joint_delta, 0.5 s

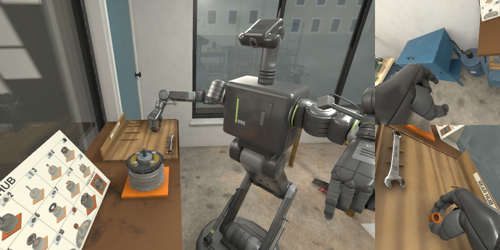R joints 120 141 -108 95 100 -73 -62, 111 -622 25, 1 0 -100, 97 25 0, 19, tips 15 29 124, 24 62 125, 6 64 125, -10 40 64, -21 39 58. L joints 74 85 -37 125 86 -91 38, 358 358 302, 0 -1 -100, -100 1 0, 33, tips 15 -14 124, 15 -80 125, 6 -43 74, -10 -40 66, -21 -39 60. Torso joints 318. Base. Camera 774 378 617, -62 -66 -43, -73 68 0

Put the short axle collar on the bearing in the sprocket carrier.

R454477571600516479609485t502513496i499494499m500494498r500500494l501501495 L500500500500500500500499t499500500m500500500r500500500l500500500 B500500500
